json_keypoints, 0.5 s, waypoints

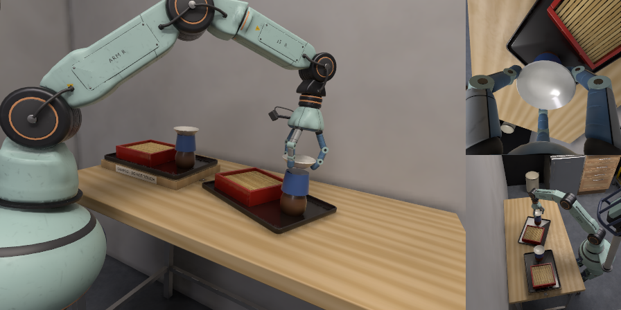R 438 -374 155, -13 1 -99, 99 -3 -13, 71, tips 0 -47 147, 36 21 147, -36 20 146. Base. Camera -282 -651 355, 80 55 -25, 58 -81 8
{"arm": {"points": [453.9, -374.9, 274.0, 393.2, -372.5, 160.8, 483.6, -375.1, 149.1], "thumb": [0.0, -47.0, 146.6], "index": [36.4, 21.3, 146.7], "middle": [-36.2, 20.3, 146.4]}, "base": [0.0, 0.0, 0.000]}

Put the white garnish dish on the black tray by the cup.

{"arm": {"points": [451.0, -372.8, 260.6, 391.3, -373.5, 147.3, 480.3, -376.4, 136.0], "thumb": [0.0, -46.3, 146.6], "index": [35.7, 20.7, 146.6], "middle": [-35.9, 19.9, 146.4]}, "base": [0.1, -0.1, 0.000]}
